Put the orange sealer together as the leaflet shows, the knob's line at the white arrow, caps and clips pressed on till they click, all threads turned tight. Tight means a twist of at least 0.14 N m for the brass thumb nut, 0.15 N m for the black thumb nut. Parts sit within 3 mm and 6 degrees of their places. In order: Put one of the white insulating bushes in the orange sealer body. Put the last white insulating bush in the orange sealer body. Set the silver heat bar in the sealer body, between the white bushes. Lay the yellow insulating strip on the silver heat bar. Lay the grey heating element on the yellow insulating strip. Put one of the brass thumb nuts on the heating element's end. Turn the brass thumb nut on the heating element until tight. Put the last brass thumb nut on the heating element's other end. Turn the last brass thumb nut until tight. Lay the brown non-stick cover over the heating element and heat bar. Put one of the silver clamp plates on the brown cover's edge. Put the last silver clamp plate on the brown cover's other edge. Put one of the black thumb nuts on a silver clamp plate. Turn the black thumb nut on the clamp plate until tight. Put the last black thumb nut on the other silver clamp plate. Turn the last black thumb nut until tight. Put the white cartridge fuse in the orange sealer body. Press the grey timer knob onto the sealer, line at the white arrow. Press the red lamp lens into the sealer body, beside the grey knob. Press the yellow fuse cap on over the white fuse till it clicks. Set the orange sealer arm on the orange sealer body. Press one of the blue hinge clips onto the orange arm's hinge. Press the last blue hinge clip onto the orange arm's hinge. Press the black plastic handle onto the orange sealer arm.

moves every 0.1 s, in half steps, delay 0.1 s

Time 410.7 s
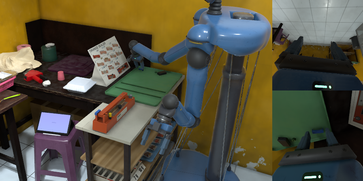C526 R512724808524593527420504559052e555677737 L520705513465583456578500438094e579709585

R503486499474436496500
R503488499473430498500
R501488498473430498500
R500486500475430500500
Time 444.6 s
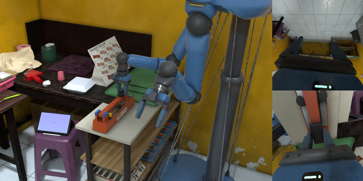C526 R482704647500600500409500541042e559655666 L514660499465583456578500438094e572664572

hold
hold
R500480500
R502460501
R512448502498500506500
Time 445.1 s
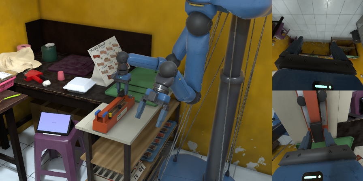C526 R482701647500600500409500542042e559655666 L514660499465583456578500438094e572664572

R523442505497500510518
R539436510495500515500
R549432511495500522500
R551438512495500522500
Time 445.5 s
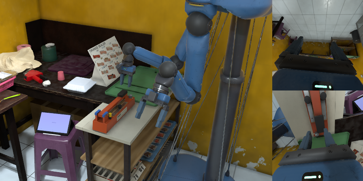C526 R488687649490599497409492542048e565658667 L513660499465583456578500438094e572664572

R543448510496500518500
R531464508496500513500
R520478504497500510500
R510490503
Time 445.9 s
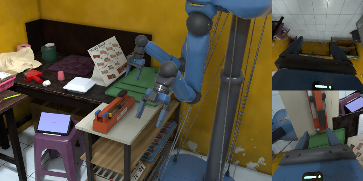C526 R496677651477597494411481542060e576661670 L514660499465583456578500438094e572664572

R502496501
hold
R500500500
hold
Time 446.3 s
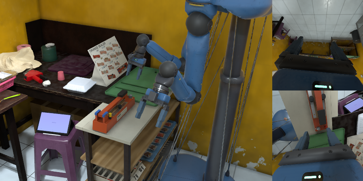C526 R497676651476597494411480542060e577662670 L514660499465583456578500438094e572664572

hold
hold
hold
hold
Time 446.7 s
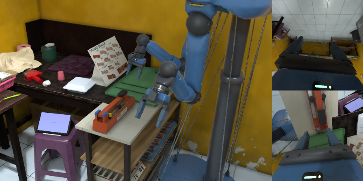C526 R497676651476597494411480542060e577662670 L514660499465583456578500438094e572664572

hold
hold
hold
hold
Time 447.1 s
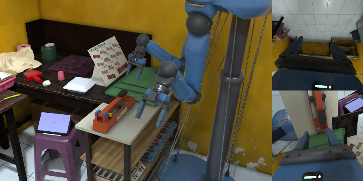C526 R497676651476597494411480542060e577662670 L514660499465583456578500438094e572664572

done
